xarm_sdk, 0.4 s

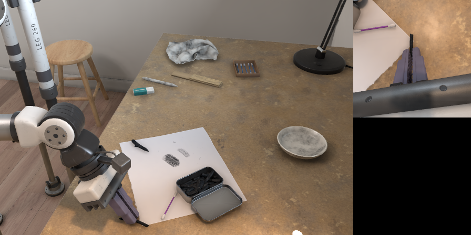R 820 31 16, 42 26 -87, 54 -84 1, 4. Camera 1240 -197 592, -62 52 -59, 64 77 -1
arm.set_servo_cartesian([820.0, 31.3, 16.2, 179.3, -29.6, 32.9])
arm.set_gripper_position(32)

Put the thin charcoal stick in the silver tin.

arm.set_servo_cartesian([821.1, 33.7, 37.4, 179.3, -29.6, 34.9])
arm.set_gripper_position(47)
